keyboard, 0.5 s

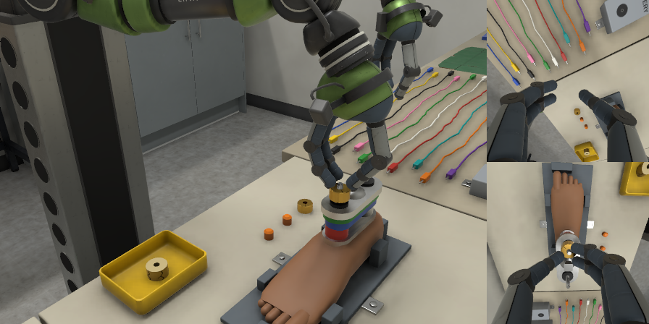R 120 297 516, -4 100 2, -82 -4 58, 10, tips 0 -14 145, 12 13 146, -12 13 146. L 261 273 798, 0 100 0, 28 0 -96, 33, tips 0 25 145, 12 -24 147, -12 -25 147. Base. Camera 464, -2 47 88, 100 4 0

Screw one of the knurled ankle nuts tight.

R> a1 f10 s1 i1 e11 j1 z3
